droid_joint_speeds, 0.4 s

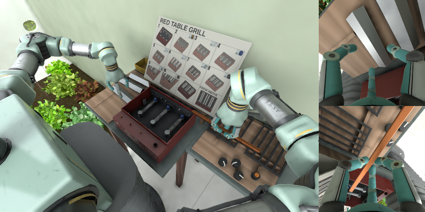R joints 98 41 -101 96 -116 101 23, 524 -231 138, 0 0 -100, -100 0 0, 15, tips 0 -17 147, 12 8 146, -12 8 145. L joints 91 61 -105 108 -121 92 16, 452 347 59, 0 0 -100, 100 -7 0, 80, tips 0 48 147, 42 -24 147, -42 -24 146. Torso joints 400. Base. Camera 147 -286 676, 44 47 -77, 67 -74 -7

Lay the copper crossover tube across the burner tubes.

[-0.02, -0.52, 0.14, 0.02, -0.01, 0.08, 0.51, 1.00, 0.000, 0.000, 0.000, -0.002, 0.004, 0.000, 0.004, 0.004, -0.001, 0.00, 0.00, 0.00, 0.00, 0.00, 0.00, 0.00, 0.44, 0.000, 0.000, 0.000, 0.000, 0.000, 0.000, 0.000, 0.000, 0.000, 0.000, 0.000, 0.000, 0.000]
